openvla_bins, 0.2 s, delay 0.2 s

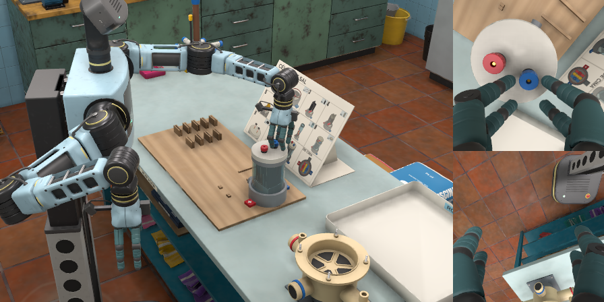R -224 219 1395, 0 84 54, -10 -53 84, 112, tips 19 -66 131, 19 66 131, -19 66 131, -19 -66 131. L 176 -29 1958, -1 85 53, 43 -47 77, 31, tips 18 24 131, 19 -24 131, -19 -23 131, -19 23 131. Base. Camera 1248, 0 -85 -53

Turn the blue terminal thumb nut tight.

128 128 128 128 128 128 255 128 128 128 128 128 128 128 128 128 128 128 128 127 126 131 128 79 97 70 128 128 128 128 128 128 128 128 128 128 128 128 128 128 128
